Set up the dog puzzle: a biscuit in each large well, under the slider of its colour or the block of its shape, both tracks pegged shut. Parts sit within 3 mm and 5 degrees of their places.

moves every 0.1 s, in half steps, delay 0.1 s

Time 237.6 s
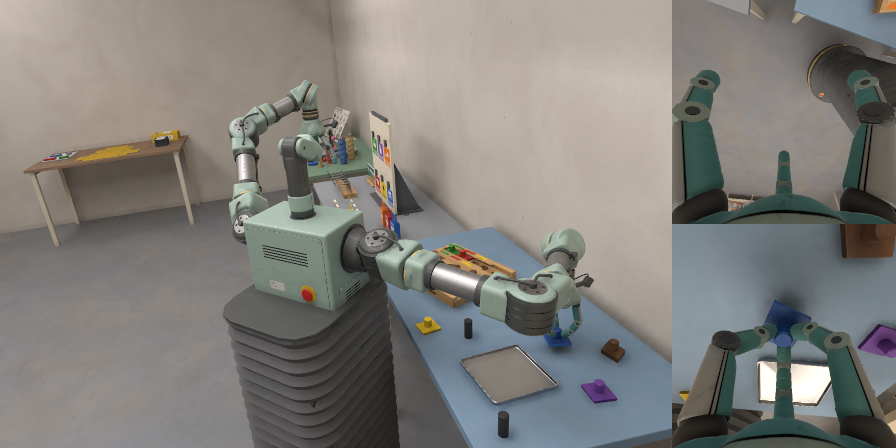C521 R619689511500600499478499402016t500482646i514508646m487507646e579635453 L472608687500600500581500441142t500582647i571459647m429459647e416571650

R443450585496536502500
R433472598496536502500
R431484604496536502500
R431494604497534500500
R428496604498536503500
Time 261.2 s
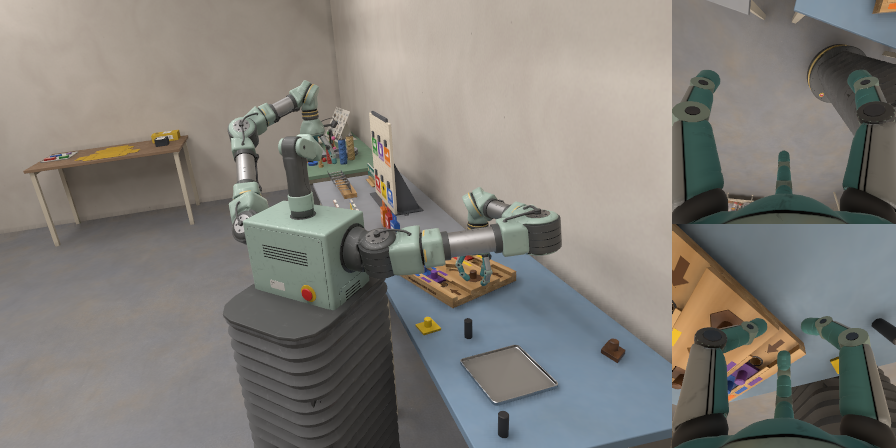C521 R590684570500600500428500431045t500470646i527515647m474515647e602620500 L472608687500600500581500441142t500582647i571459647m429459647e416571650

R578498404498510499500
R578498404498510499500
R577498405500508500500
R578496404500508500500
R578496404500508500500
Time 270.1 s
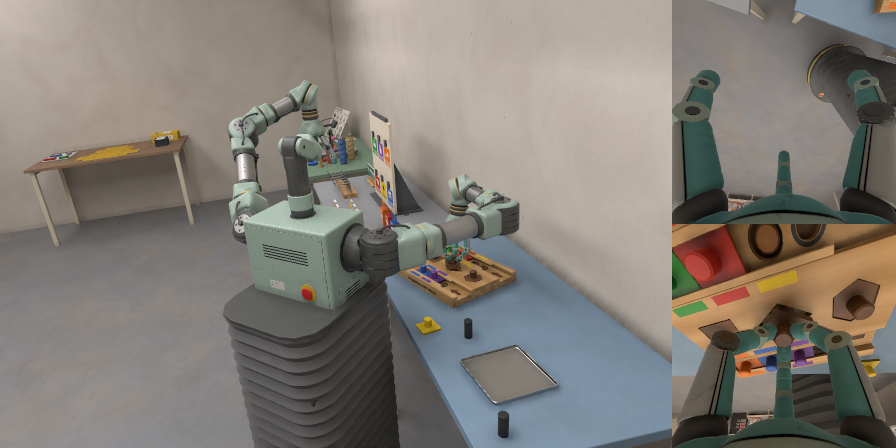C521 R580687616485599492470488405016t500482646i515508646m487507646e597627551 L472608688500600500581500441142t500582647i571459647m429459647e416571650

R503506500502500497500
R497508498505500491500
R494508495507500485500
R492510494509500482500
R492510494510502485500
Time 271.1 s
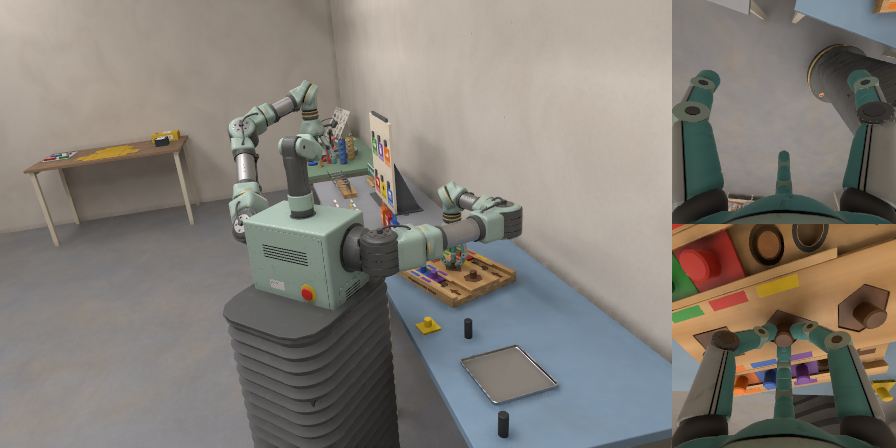C521 R579692616500600500469500405016t500483646i515508646m487507646e598629548 L472608688500600500581500441142t500582647i571459647m429459647e416571650

hold
Rt500507497i492494496m508496496
Rt500501499i498499499m501499499
Rt500499500i501501500m499501500
Rt500498500i502501500m498501500
Rt500497500i503502500m497502500
Rt500494500i506503500m493504500
Rt500494500i506503500m493504500
hold
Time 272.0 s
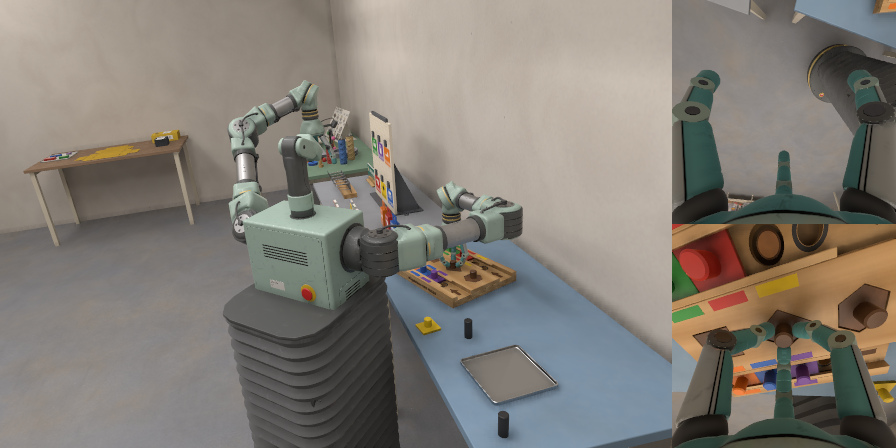C521 R579692616500600500469500405028t500477646i520511646m482510646e598629548 L472608688500600500581500441142t500582647i571459647m429459647e416571650

Ri502502500
hold
hold
hold
R500462497
R500430497
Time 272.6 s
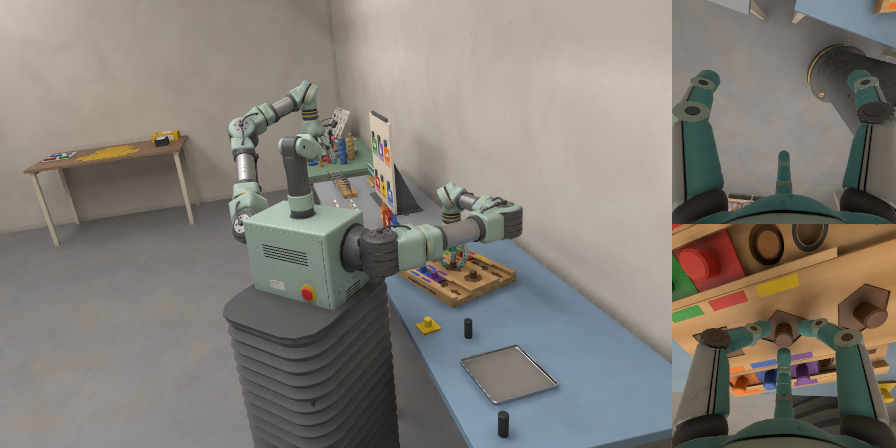C521 R579691616500600500469500405036t500474646i523513647m478513646e598629548 L472608688500600500581500441142t500582647i571459647m429459647e416571650

R498432499
hold
hold
hold
hold
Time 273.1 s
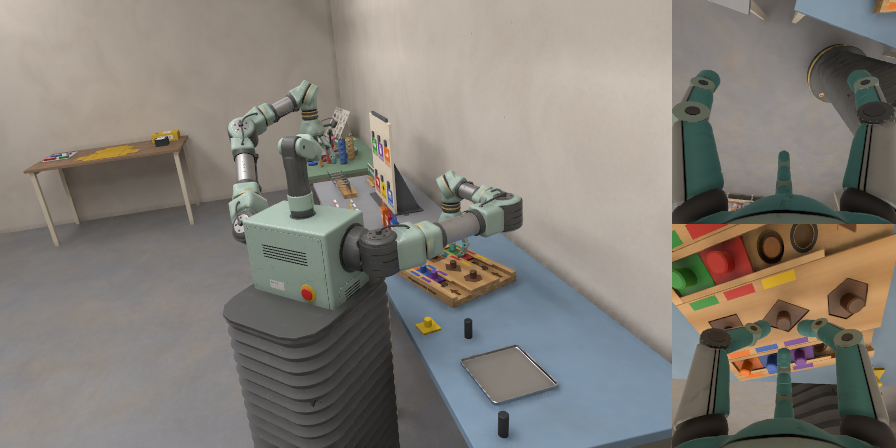C521 R579682616500600500469500405036t500474646i523513647m478513646e598623548 L472608687500600500581500441142t500582647i571459647m429459647e416571650

R500498497
B501503498
B503511494
B506523487
B510534479
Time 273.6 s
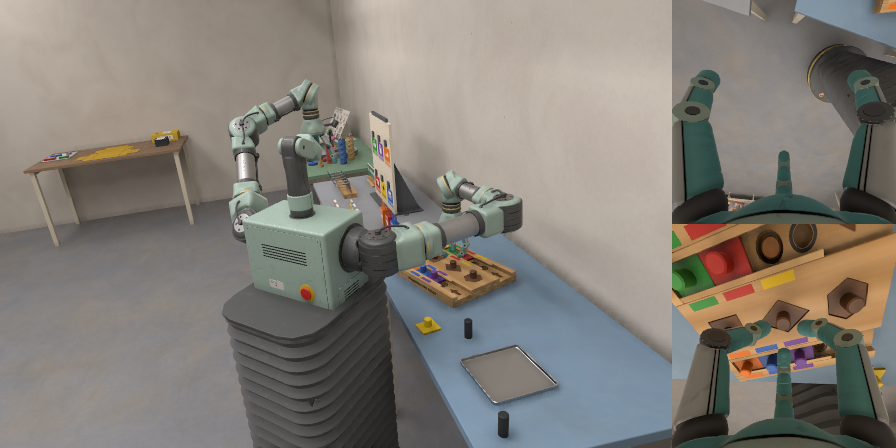C521 R579682616500600501467500406036t500474646i523513647m478513646e595623549 L473607689500600500580501439142t500582647i571459647m429459647e415571655

B513544473
B515553469
B517559466
B518561464
B518561464
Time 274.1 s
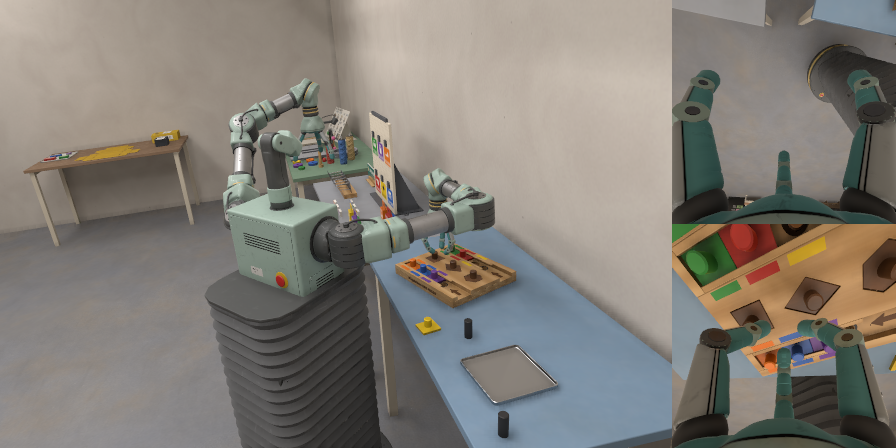C521 R569682627501600500456500410036t500474646i523513647m478513646e578623557 L472608713500600500572500431142t500582647i571459647m429459647e412571684

B518559465
B517554467
B514547472
B511538477
B508528483
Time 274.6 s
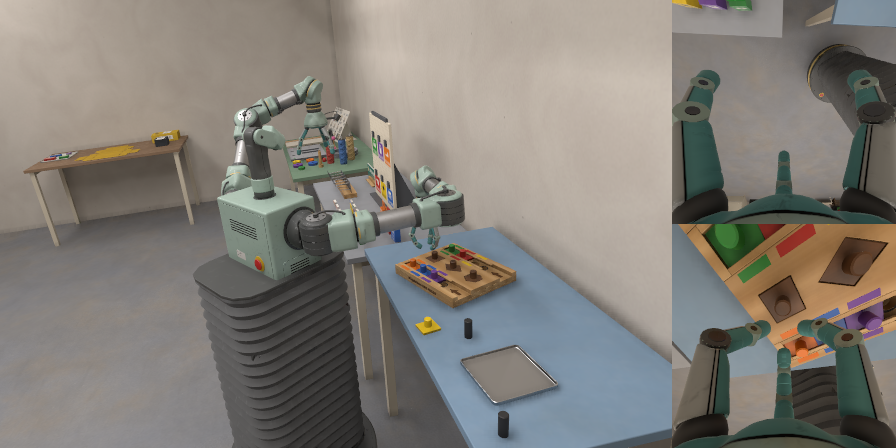C521 R561682638500600499446500416036t500474646i523513647m478513646e562623567 L475608735500600499564500423142t500582647i571459647m429459647e412571711

B505517490
hold
hold
hold
hold
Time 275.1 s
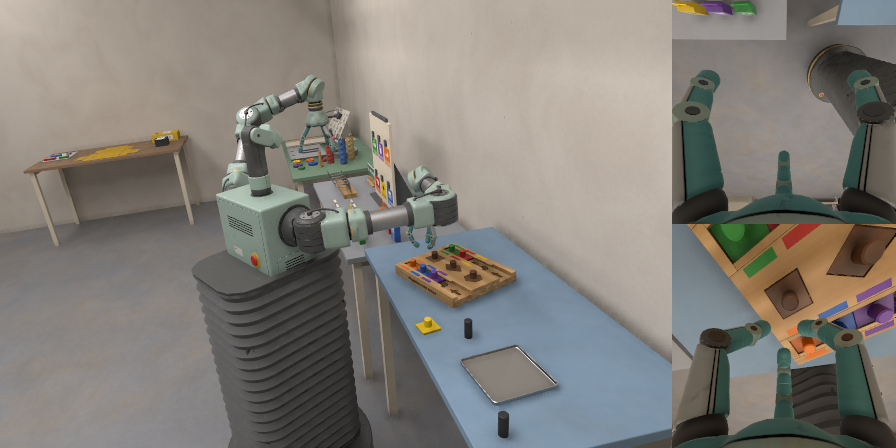C521 R561682639500600500445500417036t500474646i523513647m478513646e560623568 L476608736500600500562500422142t500582647i571459647m429459647e412571716

hold
hold
hold
hold
hold
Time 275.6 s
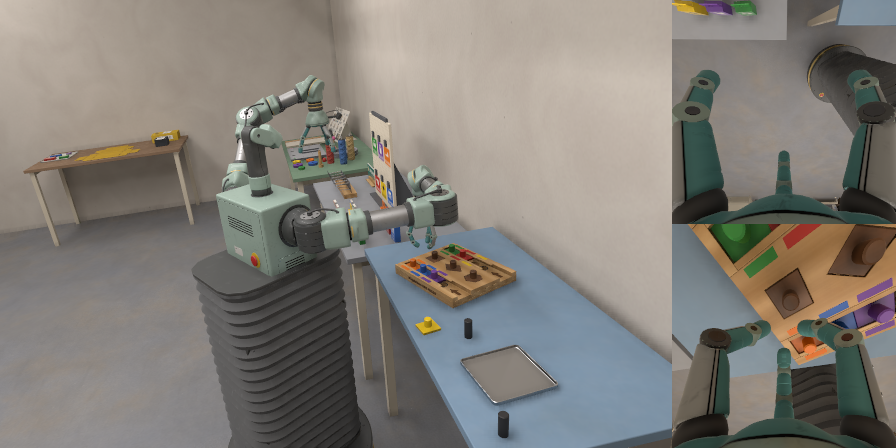C521 R560682640500600500445500417036t500474646i523513647m478513646e560623569 L476608737500600500562500422142t500582647i571459647m429459647e412571716

hold
hold
hold
R494498469t500495500i504502500m495503500
R487498436
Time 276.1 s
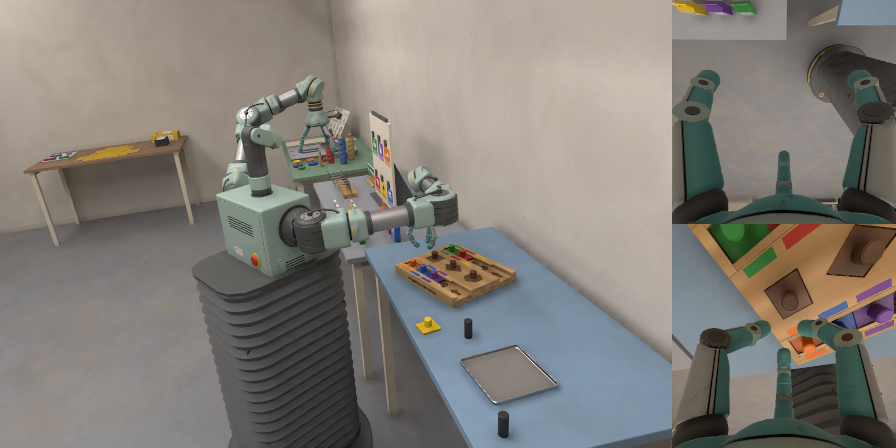C521 R560682638500600500445500417037t500473646i523513647m477513646e560623568 L476608737500600500562500422142t500582647i571459647m429459647e412571716

R482496400500502500500m496502500
R479496381
R476498372
R475498371
R475498371
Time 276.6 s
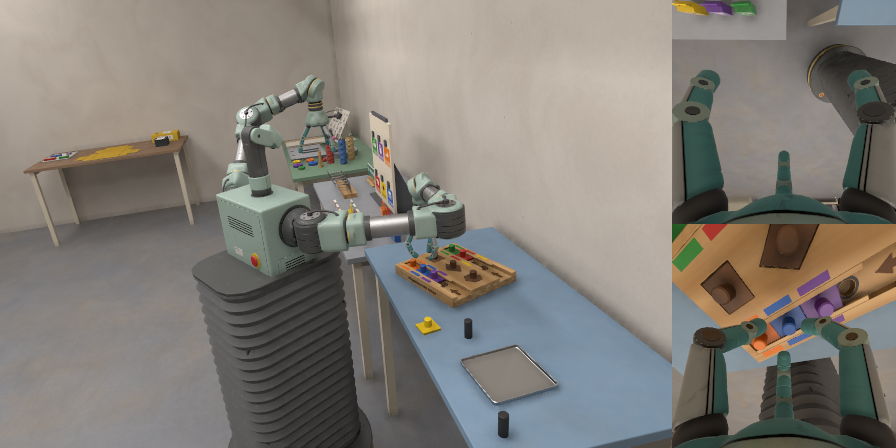C521 R556682613501600500444501417045t500469646i526515647m473515646e559624542 L476608737500600500562500422142t500582647i571459647m429459647e412571716

R475498371499502502500
R475498371
R475498371
R475498371500502500500
R475498371
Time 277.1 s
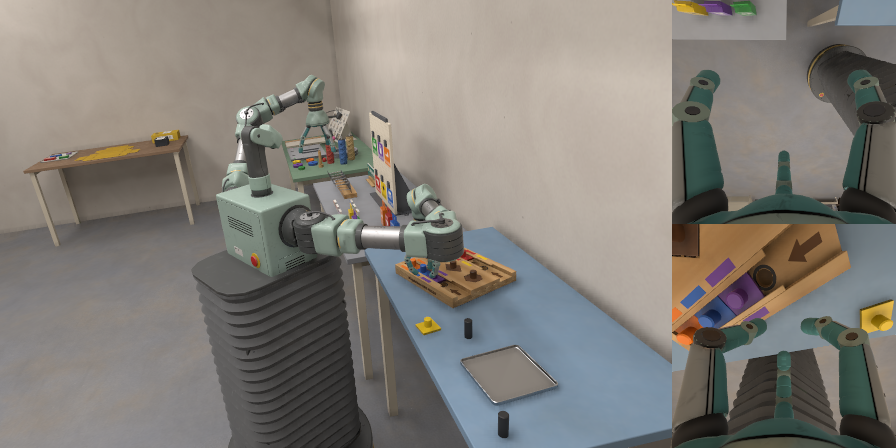C521 R551682583500600500443500418045t500469646i526515647m473515646e547625513 L476608737500600500562500422142t500582647i571459647m429459647e412571716

R475498373
R475500373
R475510376
R476522379499502502500
R480538405
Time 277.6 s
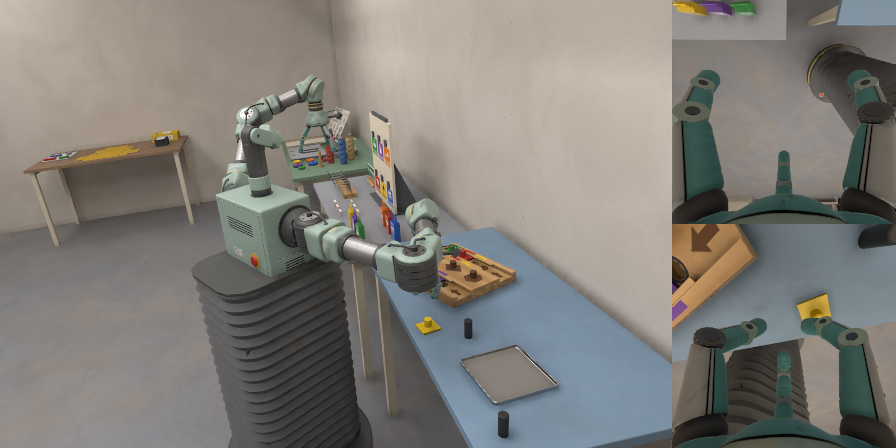C521 R546684554500600501442501418045t500469646i526515647m473515646e524629487 L476608737500600500562500422142t500582647i571459647m429459647e412571716

R487546436
R492536471
hold
R498502499
hold
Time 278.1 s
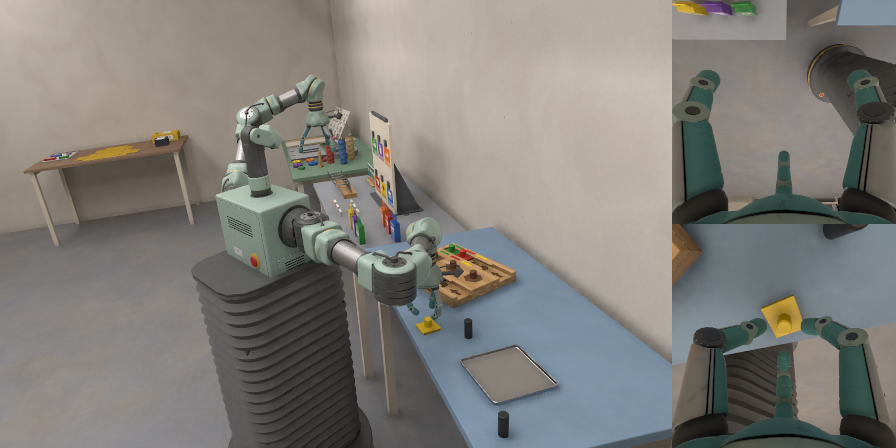C521 R544691546500600500442500419045t500469646i526515647m473515646e516629482 L476608737500600500562500422142t500582647i571459647m429459647e413571716

hold
hold
hold
R496498502
hold
hold
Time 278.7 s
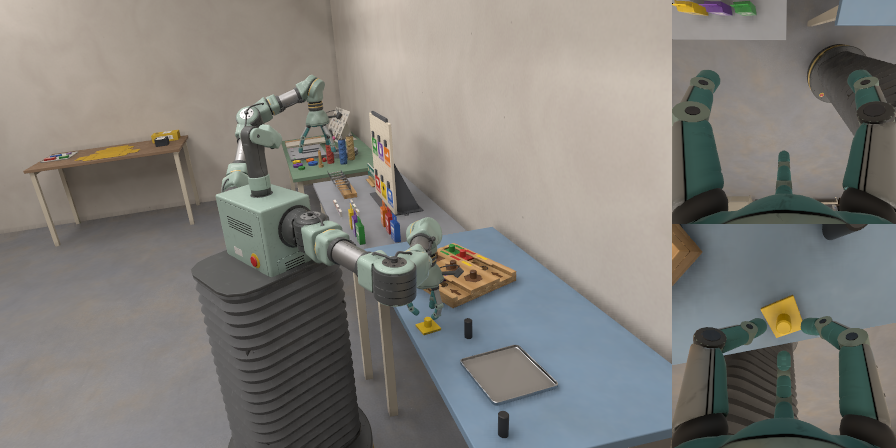C521 R544691546500600500442500419045t500469646i526515647m473515646e516629482 L476608737500600500562500422142t500582647i571459647m429459647e412571716

R497496500
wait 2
R497518500t500504500i496498500m504498500e505508504
R498536499
R498540499i496498500m504498500
R500526500t500504501i496498500m504498500
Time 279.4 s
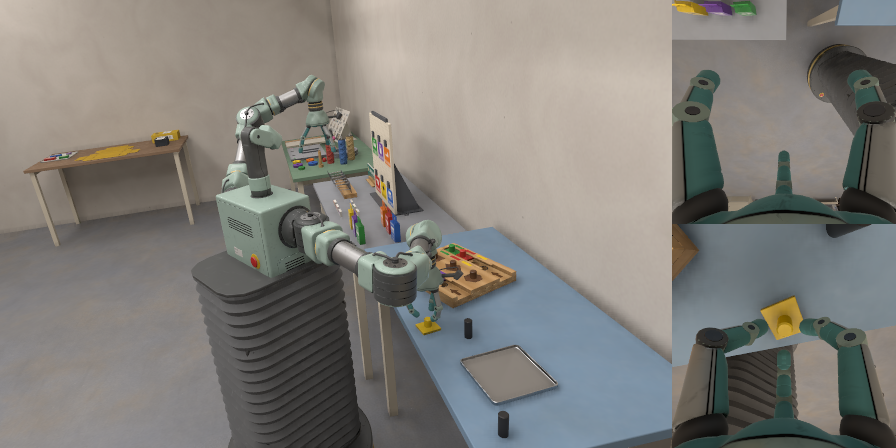C521 R544695546499600500442500419039t500473646i523514647m476514647e516630482 L476608737500600500562500422142t500582647i571459647m429459647e413571715

R499512502i496497500m504498500
R497504500t500504500i496497500m504498500
Rt500506500i496497500m504497500
Ri495498500m504497500
Rt500505500i495498500m504497500
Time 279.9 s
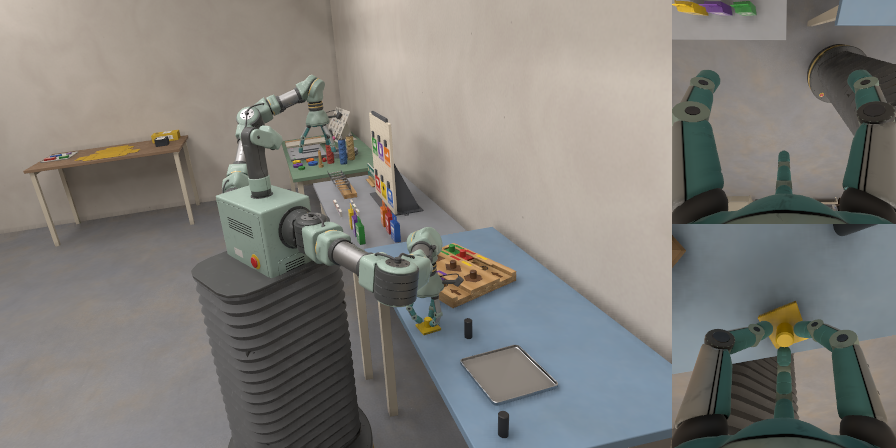C521 R544698546500600500442500419026t500479647i518510647m482510647e516630482 L476608737500600500562500422142t500582647i571459647m429459647e413571715

Rt500505500i495498500m504498500
Rt500505500i495497500m505498500
Rt500502499i497498499m503499499
Rt500506496i492495495m509495495
Rt500510494i486492491m514492491
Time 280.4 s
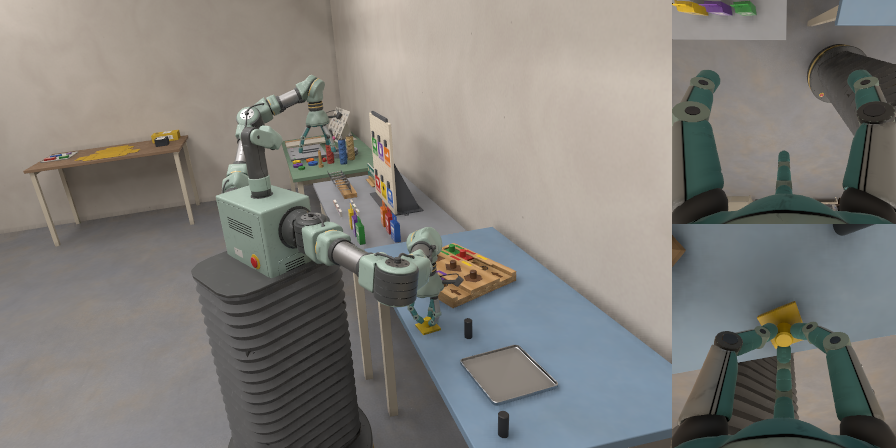C521 R544698546500600500442500419018t500483647i514508647m485508647e516630482 L476608737500600500562500422142t500582647i571459647m429459647e413571715

Rt500512494i484491490m515491491
R498494499m514492492
R497480500i485492492
R499460502498504499500
R505434507501516498500
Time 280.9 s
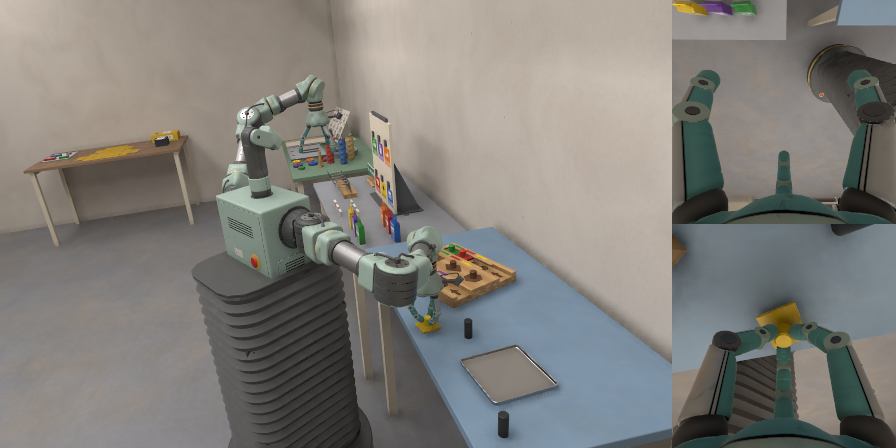C521 R544697546500600500442500419016t500484646i514508646m486508646e516630482 L476608737500600500562500422142t500582647i571459647m429459647e413571715

R513416513503530500500
R532412530503540500500
R551422548503544500500
R570442563503544500500
R579464570503544500500
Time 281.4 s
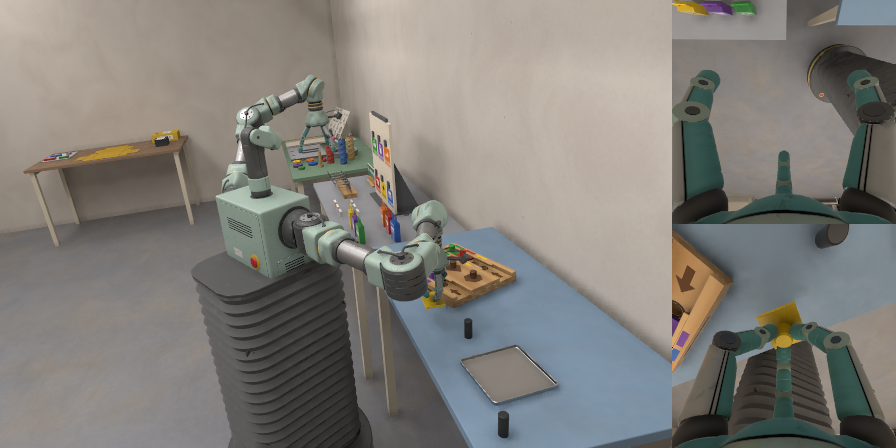C521 R553679554501600502421502439016t500484646i514508646m486508646e525628488 L476608737500600500562500422142t500582647i571459647m429459647e413571715

R584482574503544500500e580484576
R585492577503544500500e576482578
R586494578504544498500e569482580
R586498578504542498500e566486585
R586496578502542497500e563492588
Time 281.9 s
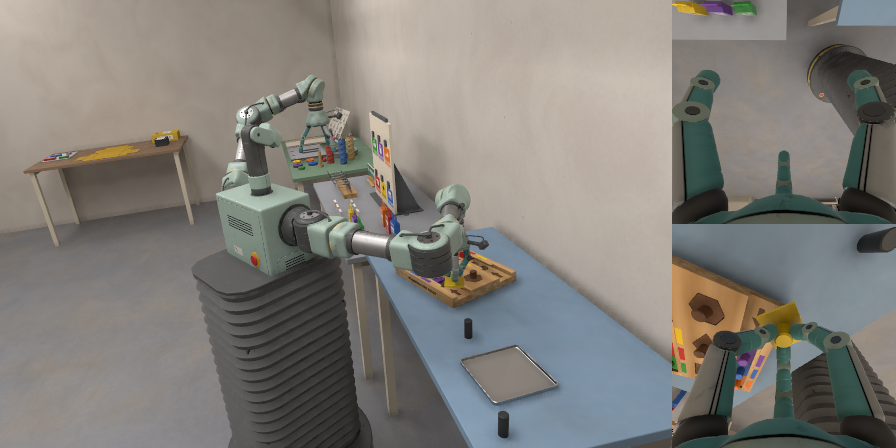C521 R573677571501600504405502470016t500484646i514508646m486508646e542625505 L476608737500600500562500422142t500582647i571459647m429459647e412571716

R586496575502544497500
R586496575502544497500
R586498575502544497500
R585498577502544497500
R585502577504544495500
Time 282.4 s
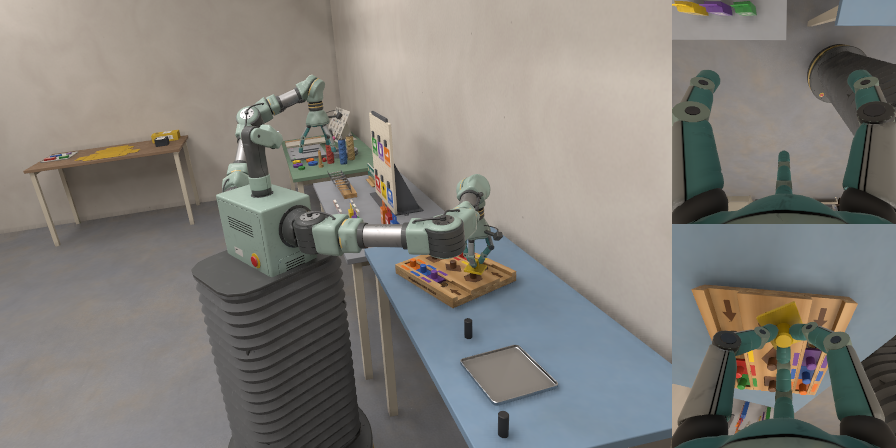C521 R592677587503600505400503501016t500484646i514508646m486508646e552624522 L476608737500600500562500422142t500582647i571459647m429459647e412571716

R583514576504544495500
R577528571504542495500
R557544553501542496500
R535548533501540496500
R514536514501528496500
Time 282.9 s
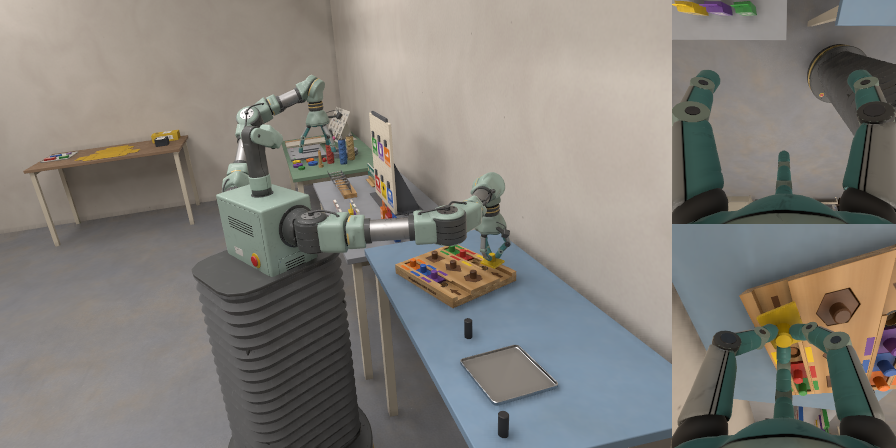C521 R610684603508600504407506537016t500484646i514508646m486508646e560628546 L476608737500600500562500422142t500582647i571459647m429459647e412571716

hold
R500500500501504498500
hold
hold
R497498500
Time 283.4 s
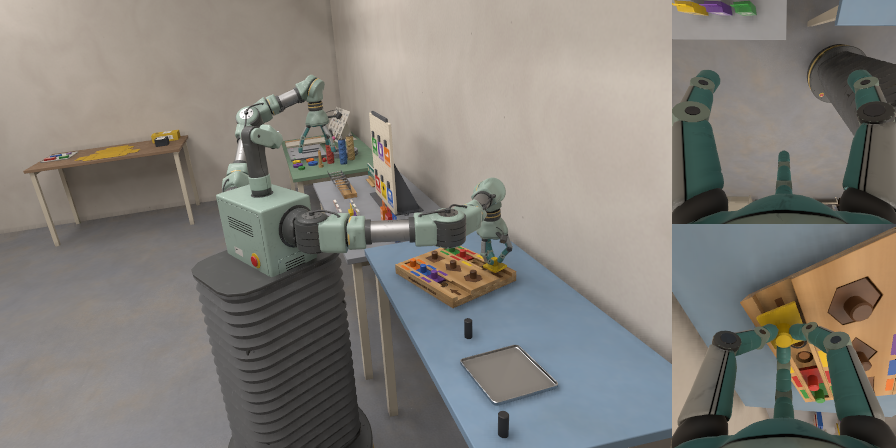C521 R611687604509600504410506543016t500484646i514508646m486508646e560630547 L476608737500600500562500422142t500582647i571459647m429459647e412571716

R496502499
R497506498500498500500
R495508496
R492508497
R492508497
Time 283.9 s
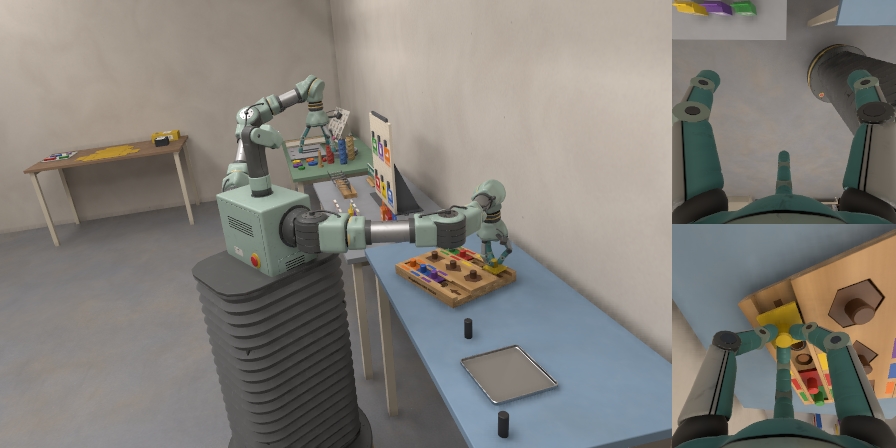C521 R610688604509600504410506543016t500484646i514508646m486508646e560630547 L476608737500600500562500422142t500582647i571459647m429459647e412571716

R497508500496500505500
R502508501494500511500
R502510504493500512500
R502510501494500511500
R502508501497500508500
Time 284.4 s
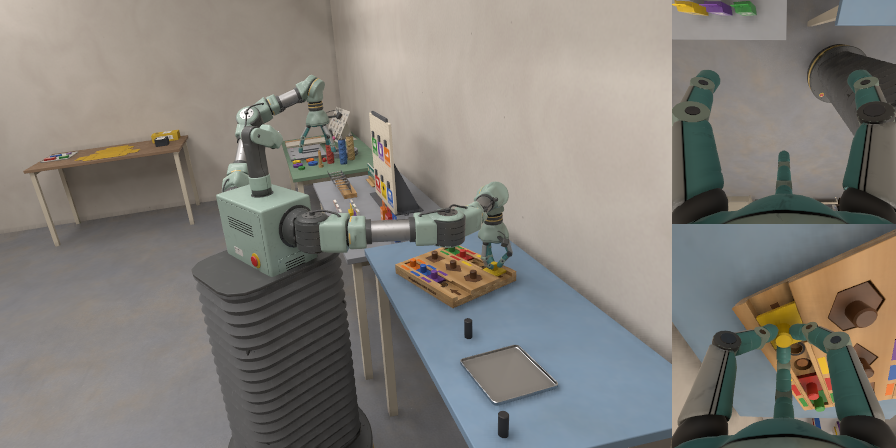C521 R610691604502600501409502542016t500484646i514508646m486508646e560631552 L476608737500600500562500422142t500582647i571459647m429459647e412571716

R500504500
hold
R496498502
R492496507t500511495i485493492m514492492
R491498511
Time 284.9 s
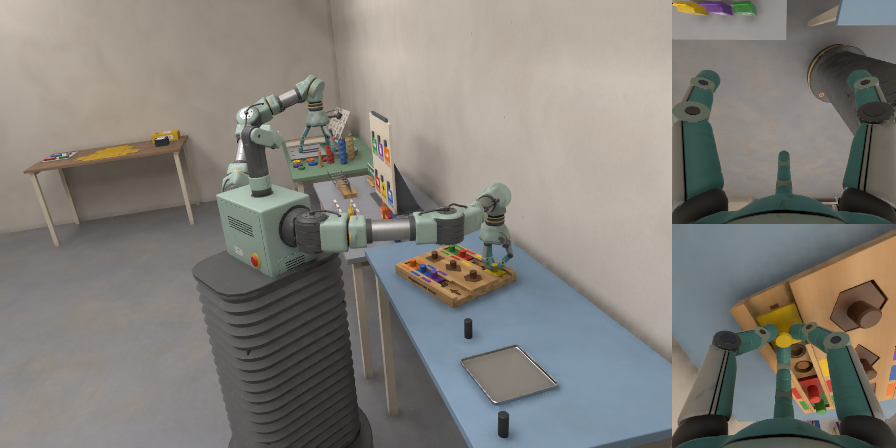C521 R611692604500600500410500543016t500484646i514508646m486508646e560631554 L476608737500600500562500422142t500582647i571459647m429459647e412571716

R491498511
R494498508
hold
hold
hold
R490496513
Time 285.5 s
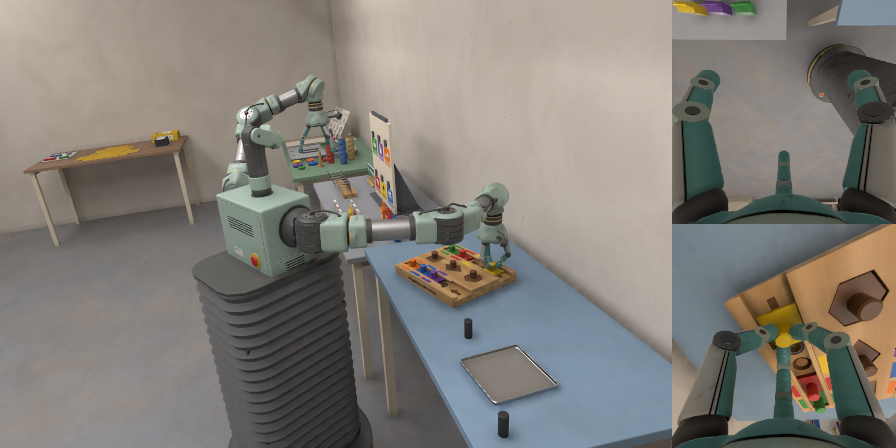C521 R610692606500600500410500543016t500484646i514508646m485508646e560631554 L476608737500600500562500422142t500582647i571459647m429459647e412571716

R483496525
R476496540
R473498547
R470496550
R470496550
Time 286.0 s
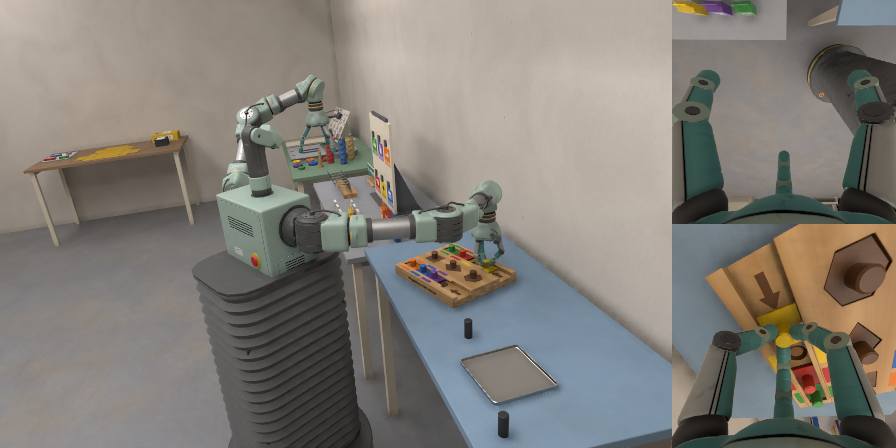C521 R605692615500600500410500543016t500484646i514508646m485508646e561632559 L476608737500600500562500422142t500582647i571459647m429459647e412571716

R470496550
R472498549
R476498537
R484498523
hold
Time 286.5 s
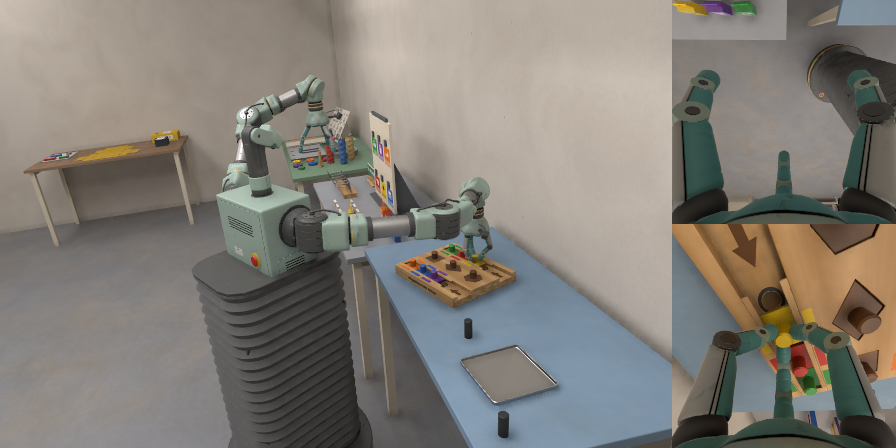C521 R600692624500600500410500543016t500484646i514508646m485508646e560632565 L476608737500600500562500422142t500582647i571459647m429459647e412571716

hold
hold
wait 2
Rt500505497i492496496m507496496
Rt500501500i499500500m501500500
Rt500499500i501501500m499501500
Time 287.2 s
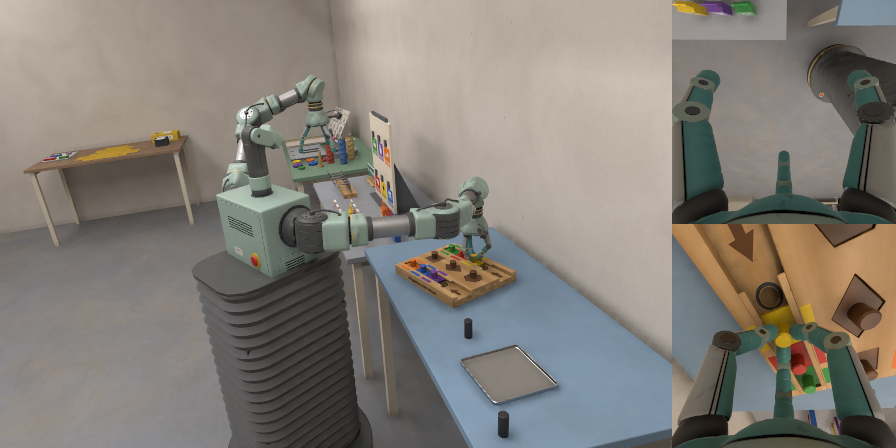C521 R600692625500600500410500543017t500483646i514508646m485508646e560632565 L476608737500600500562500422142t500582647i571459647m429459647e412571716

Rt500498500i502502500m498501500
Rt500497500i503502500m497502500
Rt500493500i507504500m494504500
Rt500493500
Rt500496500
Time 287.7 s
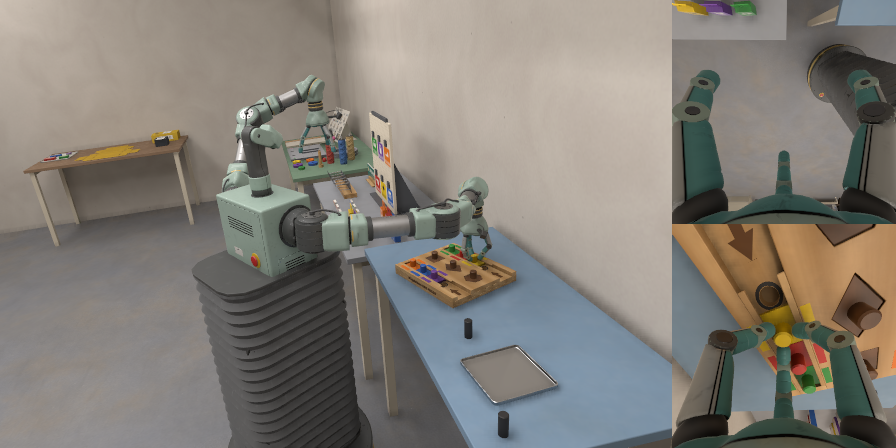C521 R600692625500600500409500543029t500477647i519511647m480511646e560632565 L476608737500600500562500422142t500582647i571459647m429459647e412571716

hold
Rm499501500
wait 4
R497496498
hold
hold
hold
R497476498t500495500i504503500m496502500
R496456492500498500500
